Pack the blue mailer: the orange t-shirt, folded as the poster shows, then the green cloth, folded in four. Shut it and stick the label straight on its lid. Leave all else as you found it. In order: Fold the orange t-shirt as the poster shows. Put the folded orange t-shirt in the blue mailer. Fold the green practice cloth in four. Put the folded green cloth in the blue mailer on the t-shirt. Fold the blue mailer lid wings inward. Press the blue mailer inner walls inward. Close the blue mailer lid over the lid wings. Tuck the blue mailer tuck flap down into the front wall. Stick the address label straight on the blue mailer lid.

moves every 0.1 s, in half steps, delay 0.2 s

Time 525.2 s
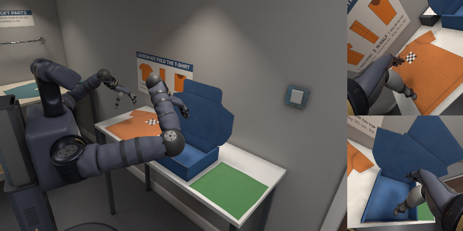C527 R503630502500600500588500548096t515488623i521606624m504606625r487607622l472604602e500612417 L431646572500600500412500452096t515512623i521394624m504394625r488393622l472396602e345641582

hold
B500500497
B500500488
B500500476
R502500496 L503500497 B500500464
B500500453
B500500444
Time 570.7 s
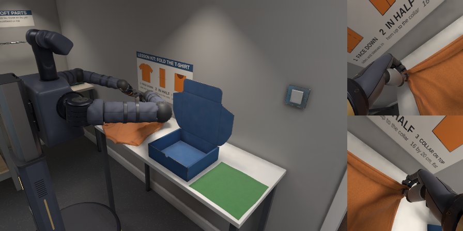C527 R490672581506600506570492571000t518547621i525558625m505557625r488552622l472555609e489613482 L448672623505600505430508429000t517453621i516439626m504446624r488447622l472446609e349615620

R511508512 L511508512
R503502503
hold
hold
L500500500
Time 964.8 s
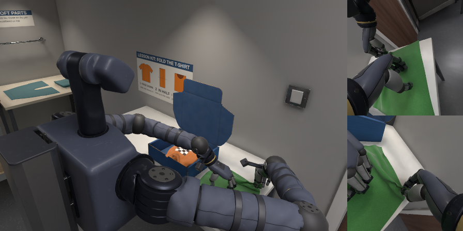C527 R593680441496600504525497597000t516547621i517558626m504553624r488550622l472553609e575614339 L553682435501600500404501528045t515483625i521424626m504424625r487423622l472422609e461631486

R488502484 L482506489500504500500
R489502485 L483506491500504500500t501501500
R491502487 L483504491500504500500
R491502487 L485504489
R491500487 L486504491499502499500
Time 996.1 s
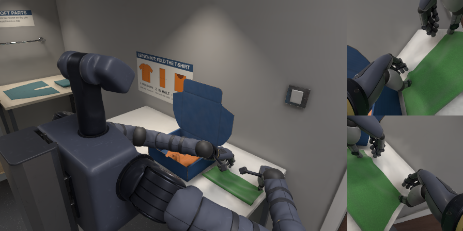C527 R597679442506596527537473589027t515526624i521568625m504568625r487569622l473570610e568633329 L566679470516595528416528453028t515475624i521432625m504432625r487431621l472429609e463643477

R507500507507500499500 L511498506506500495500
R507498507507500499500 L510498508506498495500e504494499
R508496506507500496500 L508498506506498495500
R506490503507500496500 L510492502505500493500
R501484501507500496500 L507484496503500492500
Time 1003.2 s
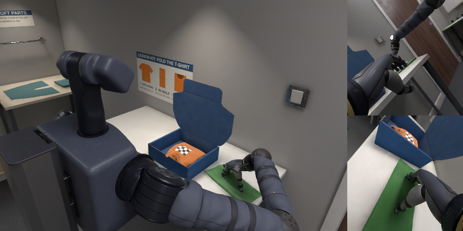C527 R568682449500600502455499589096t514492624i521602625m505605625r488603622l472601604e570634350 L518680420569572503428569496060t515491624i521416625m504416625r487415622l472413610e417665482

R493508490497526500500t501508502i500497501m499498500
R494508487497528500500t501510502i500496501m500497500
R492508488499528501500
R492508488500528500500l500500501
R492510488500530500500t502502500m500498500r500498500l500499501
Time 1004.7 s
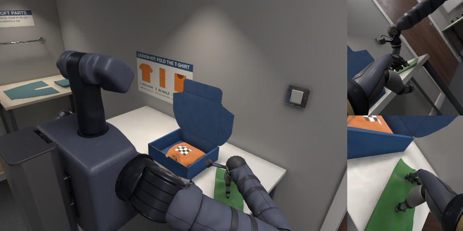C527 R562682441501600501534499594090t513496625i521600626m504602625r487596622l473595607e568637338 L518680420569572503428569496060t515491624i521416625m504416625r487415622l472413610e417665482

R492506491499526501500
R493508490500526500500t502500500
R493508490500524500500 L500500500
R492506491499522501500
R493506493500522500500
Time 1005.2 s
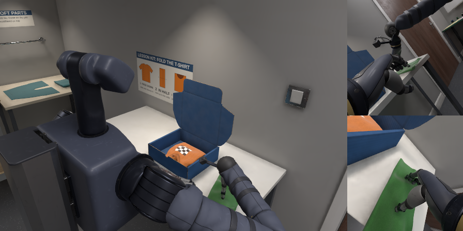C527 R560682438501600501555499583091t513495625i521600626m504602625r487596622l473595607e567640339 L518680420569572503428569496060t515491624i521416625m504416625r487415622l472413610e417665482

R495508494500520500500
R495506494499516501500
R496506493499514501500
R497506494499512499500
hold
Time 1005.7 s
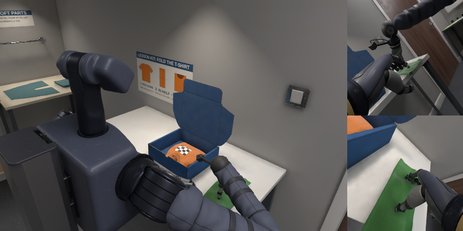C527 R559682437500600501569499573091t514495625i521600626m505602625r487596622l473595607e566642341 L518680420569572503428569496060t515491624i521416625m504416625r487415622l472413610e417665482

hold
hold
R499492496500498500500
R499476493503494500500t501500500
R499466490507490496500t500499500r500501500l500502499
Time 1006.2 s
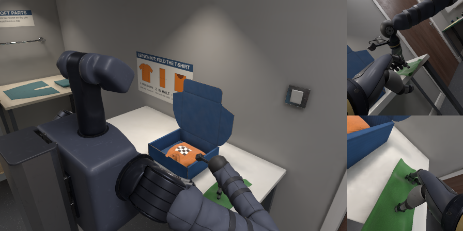C527 R559682436501600500570499571090t515495625i521600626m504601625r487596622l473595607e566643341 L518680420569572503428569496060t515491624i521416625m504416625r487415622l472413610e417665482

R498466486509488492500i500500499m500499500r500504500l500504498
R497470484510486491500t500503500i500502499
R498476483512486492500t500509501i499500500m500497500r500502500
R498484483512488492500t500501500i500502499m500498500
R498492486507490493500t500497499i500502499
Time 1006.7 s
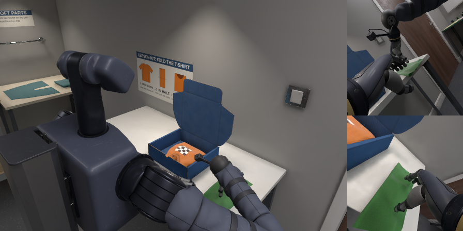C527 R559673433507599510561488579086t515498625i521598627m504600625r487600622l473597606e567637332 L518680420569572503428569496060t515491624i521416625m504416625r487415622l472413610e417665482

R500498492504494496500l499502499
R500500497
hold
Ri501505498
Rt500501500r500499500
R499498493501498499500i500504498
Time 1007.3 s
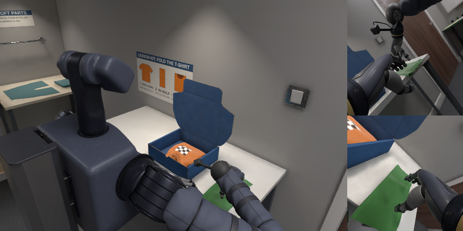C527 R558672431510599514556483581087t515495624i521595627m504598625r487599622l473596606e566635327 L518680420569572504428569496060t515491624i521416625m504416625r487415622l472413610e417665482

R498498486506496497500t500502500i500504498m500498500r500498500l500501500
R499496482507494496500
R497496479509492495500t500503500i500504498m500497500r500497500l500499500
R497496476509490495500t500502500
R496496474510490496500t500506501i500506499r500498500
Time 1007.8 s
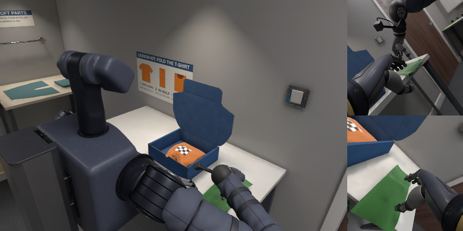C527 R558671427512597520552477582083t515498624i521595627m504596625r487597622l473597606e565631320 L518680420569572503428569496060t515491624i521416625m504416625r487415622l472413610e417665482

R496496474512490495500t501518501i500499500m500495500r500498500l500499501
R494496473513490494500t500503500i500500498r500496500l500497502
R490498471513488494500i500493499m500499500r500498500l500498501
R487500471513488494500t500504500i500499500m500497500r500496500l500497501 L500500500t500499500r500501500
R487500471513488494500t500499499i500500499m500497500 L504502499500498500500
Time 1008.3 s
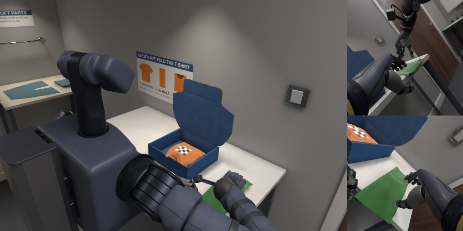C527 R557670420515594532542465584072t515506625i521594626m504591625r487593622l473593608e561621307 L518680420569572503428569496060t515491624i521416625m504416625r487415622l472413610e417665482

R484502471513488494500t500502500i500497500m500495500r500496500l500496501 L511504498i500501500l500501500
R482504468514488495500t500499500i500498500m500499500l500498501 L514504498500498500500t500495500i499503500m500502500
R478504466514488495500t500511500i500498501m500497500r500497500l500498501 L517506498501496499500t500498500r500502500l500502500
R478506466516488494500t500502500i500498500m500497500r500497500l500496501 L520506498501496499500t500494500i500503500
R476508468517488495500t500503500i501492499m500495500r500495500l500495500 L521506500500496500500t500499500m500502500r500503500l500502500
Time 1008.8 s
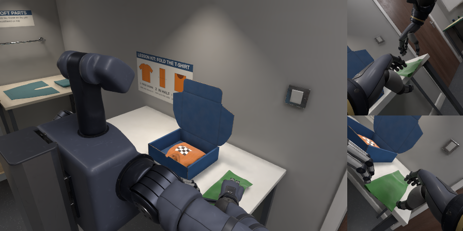C527 R552671412516588545530452582065t515509625i520592626m504588625r487588622l472590609e557607299 L521681420569572505428570495055t515487624i521418625m504417625r487416622l472415610e420666480

R479510471516486497500m500495500r500495500 L523506501500496500500t500496500i500502500
R484512477516486497500t500502500i500491500m499495500r500495500l500497500 L523506501500496500500t500501500m500503500r500502500l500502500
R489514485516490497500i500495500r500496500l500497500 L522506504500496500500t500496500i500502500m500501500e522500494
R490520492513490496500t500507499i500496500m500498500r500496500l500496500 L522504507500496500500t500501500m500502500r500502500
R492536497513490496500t501518497i500492499m500495499 L521502508500496500500t500496500i500502500l500501500
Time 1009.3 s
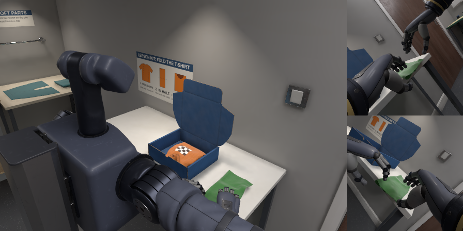C527 R547673405513579560518438577053t515513625i521581626m504581625r487581622l473583609e556602297 L527683420569572508429570492050t515485624i521421625m504420625r487420622l472418610e425668477

R491546502511492498500t500501500i500499500m500499500r500497500l500498500 L519504509500496500500t500500499i500501500m500501500l500501500
R494538505510494499500t500504500i500495500m500496500 L521504508500496500500t500501500m500501500
R500524508507496499500t499492501i500502500m500500501r500499500 L519502509t500501500m500502500r500501500l500501500
R508514515 L518500511500498500500
R514508522i500502500 L515500511500498500500m500501500
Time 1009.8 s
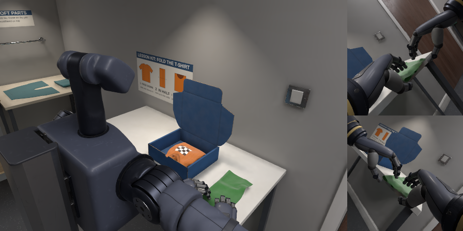C527 R545682406511572568512431571040t515521624i521575625m504577625r487578622l473580609e557613299 L533683422569572510429570490048t515484624i521422625m504422625r487421622l472419610e428668476

R520504525 L512502508500498500500
R520500525t500501500m500499499r500499500l500499500 L510500508r500503500l500502500
R513494515t500501500i500499500 L505494506t500495500i500503500m500502500r500506500l500506500
R507486505t500502500i500497500m500497500r500497500l500497500 L503488503t500497500m500503500r500503500l500501500e510492508
R500482500t501505500m500499500 L499484501t500494500i500503500m500502500r500504500l501504500
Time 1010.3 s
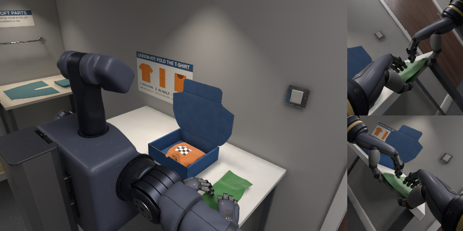C527 R550683412510572568512431571044t515517624i521577625m504577625r487577622l472579609e557617300 L536683425569572511429570489046t515483624i521423625m504423625r487424622l472422610e430667476

R499484499t500503500i500497500m500498500r500496500l500497500 L497482500t501487498i500507499m500504499r500504500l501504499
R499484496t500505500i500497500r500495500l500495500 L497482500t500498500i500501500m500501500
R499482496t500508499i500495500m500497500r500495500l500495500 L497484500t500492498i500505499m500504499r500504500l500505500
R501486499t501509498i500495499r500496500l500495500 L497486500t500497500i500503500m500503500r500504500l500504500
R503490500t501509498i500495499m500496499r500496500l500496500 L499490501t500496499r500503500
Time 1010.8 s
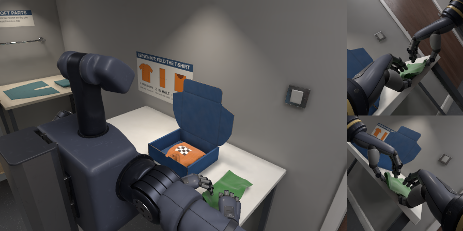C527 R550679411511572568512431571035t515523624i521572625m504574625r487571622l472573609e557613299 L536679425569572511429570489032t516475624i521428625m504427625r487430622l473428609e431666478

R504496502t500499501i500497500m500496500r500498500l500498500 L498494504t500496500i500503500m500503500r500502500l500503500
R507500505t499498502i500498501m500496501r500496500l500497500 L500498506t499500501i500503501m500504501r500502500
R508502506t499498502i500498501m500497501 L501502504
R507502505t500503500i500496500m500495500r500496500l500495500 L501504504t500499501i500503500m500504500r500504500l500503500
R504504502t500504500i500495500m500494500r500497500 L500504503t500499500m500501500r500505500l500504500
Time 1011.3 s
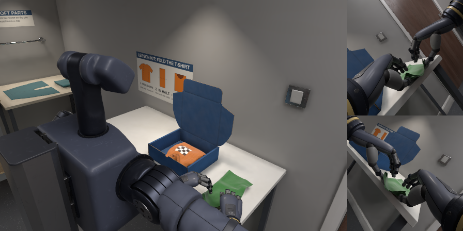C527 R551678412510572568512431571025t515527624i521567625m504568626r487566622l472569609e557613299 L536677426569572511429570489023t515471624i521433626m504433626r487434622l473432609e431665478

R501504499t500505499i500497500m500498500r500496500l500495500 L499504501t501491498i500506499m500503499l500505500
R499504496t501515496i500493498m500497499r500496500l500496500 L496506501t500498500i500503500m500503500l500503500
R499504496t500504500i500495500m500495500r500495500l500495500 Lt500498500i500503500m500505500r500504500l500504500
R499504496 L496504498t499500501i500503500m500504500r500503500
R499504496t499497502i500498501m500496500r500494500l500494500 L496504498t500498500i500504500m500505500r500505500l500505500
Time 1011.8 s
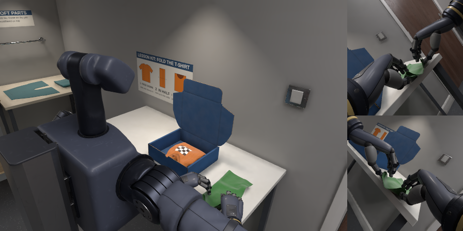C527 R552679412511572568511431571006t516539622i521559624m504562625r487560622l472562609e557613299 L535679426569572511429570489014t515466624i521438625m504437625r487440622l472438609e430665478

R500504494t500501501i500495500m500495500r500494500l501494500 L494504500t500497500m500505500r500505500l500505500
R499504496t500503500i500495500m500495500r500494500l501494500 L494504500t500496500i500504500m500505500r500505500l500505500
Rt500504500i500495500m500495500r500494500l501494500 Li500504500m500505500r500505500l500505500
R500500500t500505500i500495500m500495500r500494500l500495500 Lt500497500i500504500m500505500r500505500l500505500
Ri500495499m500495500l500496500 Lt500496500i500504500m500505500r500506500l500505500
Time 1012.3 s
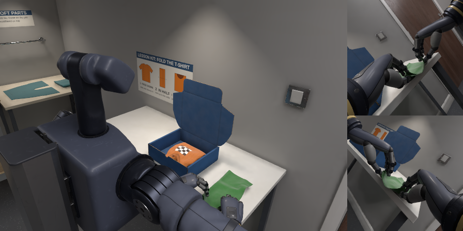C527 R552680411511572568511431571001t515538624i521553626m504554625r487552622l473553609e557613299 L534680426569572511429570489003t515462624i521444625m504445625r487447622l472445609e429666478

Rt500505500i500494498m500495500 Li500504500m500505500l500504500
Rt500507499m500495499 Lt500496500i500505500m500505500
Rt500507499 Lt500494500i500506499m500505499
Rt502517494i499491497m501496498 Li500506498m500504499
Rt504529487i498484494m501492496 Lt501491497i499506498
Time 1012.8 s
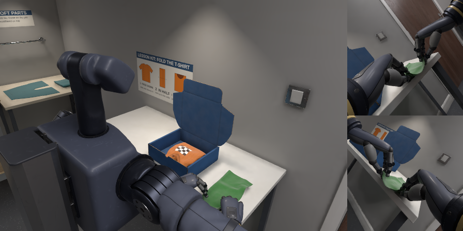C527 R552680411511572568512431571000t514539626i522551626m504550626r487547622l473549609e557613299 L534680426569572511429570489000t515461625i521448626m504450626r487453622l472451609e429666478

Rt506538479i497479490m501489493 Lt503478491i498513495m501507496
Rt505536480 Lt505466483i498520491m501511494
Rt506534482m502488494 Lt506462480i498522490m501511494
Ri496479490
hold
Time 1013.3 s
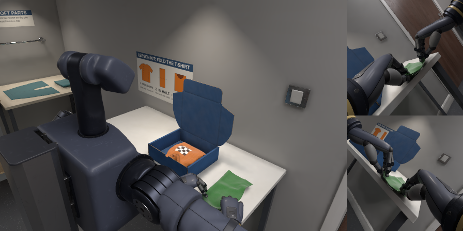C527 R552680411511572568511431571000t512546623i522551626m502550626r487547622l473549609e557613299 L534680426569572511429570489000t513460625i520449626m502452625r487453622l472451609e429666478

Lm501511494
hold
hold
hold
R503494503499500501500 L503494503500500503500
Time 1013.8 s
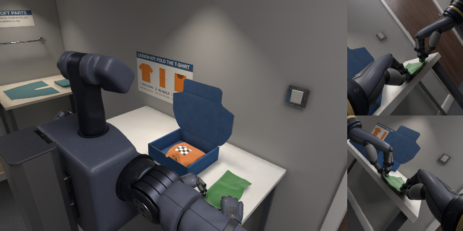C527 R552680411511572568511431571000t512546624i522551626m501550627r487547622l473549609e557613299 L534680426569572511429570489000t514459625i521449626m502453625r487453622l472451609e429666478

R505490506496500501500 L505488506500500506500
R507486507493498501500 L507486507500500506500e515482513
R508484509493498501500 L508484509497502506500
R509482510493500501500 L508482509497502508500
R508482512493500501500 L509482510500500508500
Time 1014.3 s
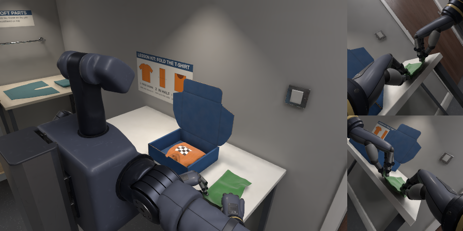C527 R553677412509575565512434574000t512546624i522551626m501550627r487547622l473549609e557610299 L536677427566575510426566488000t514459625i521449626m502453625r487453622l472451609e432663481

R508480512491500502500 L511480512498500507500
R511480512490498504500 L511478512497502508500
R512478513490498504500 L511478512497502511500
R512476513491500502500 L512478513497502511500
R512476513490500501500 L513476515498502510500
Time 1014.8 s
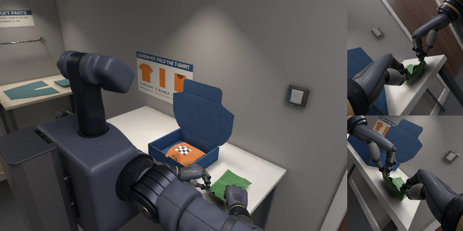C527 R556672415507581558512441580000t512546623i522551626m501550627r487547622l473549609e557608299 L538672430559581508420559488000t514459625i521449626m502453625r487453622l472451609e436657484

R512478516489498502500 L513476515498500510500
R511480515491498502500 L512480513498500510500
R509484513493500504500 L509484510497502508500
R509486510491500502500 L509484510498502507500
R509486510493500501500 L511486512498500507500e515474511
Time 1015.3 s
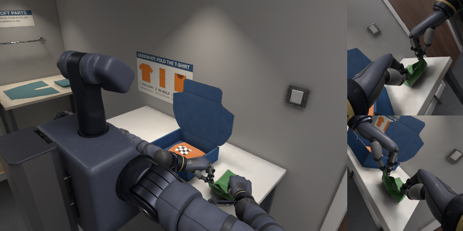C527 R559666419504586551513449585000t512547623i522551626m501550627r487547622l473549609e558608300 L541666434551586505415551487000t514459625i521449626m502453625r487453622l472451609e441650488

R511486512491500502500 L511486512497500508500
R509486513491498502500 L511488512497500508500
R511486515491500502500 L512486513498502510500
R515486516489500502500 L515484516498502513500
R515484516487498504500 L515484516496500514500
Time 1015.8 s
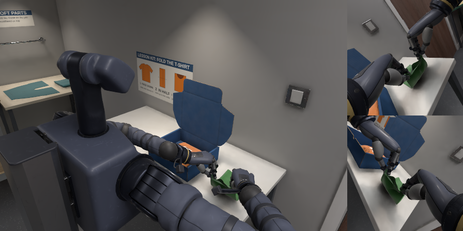C527 R562662422502590544514456589000t512547623i522551626m501550627r487547622l473549609e560610302 L544663437544590503411544487000t514459625i521449626m502453626r487453622l472451609e445643490

R513484518486498505500 L516484518496500514500
R513486518486498505500 L516486518496502514500
R513488518487498504500e516512526 L516488518495502513500
R515492519486500502500e518510532 L516490518495500513500
R516494521484500503500 L516494518496500514500
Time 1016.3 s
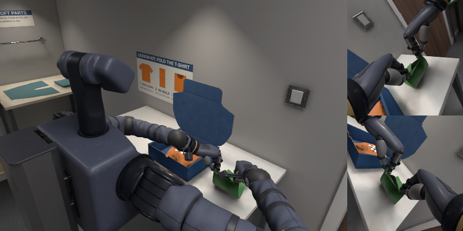C527 R566659427498595532513468594000t512547623i522551626m501550627r487547622l473549609e564614309 L548659442532595499406532487000t514459625i521449626m502453626r487453622l472451609e449635492

R516500521486498505500 L517500519496502514500e515472502
R516506521487498504500 L519506518496502514500t506464481
R519510521487500504500 L519510521495500513500
R519514521487500504500 L519514521495500513500
R517518522487500504500 L519516521496502514500
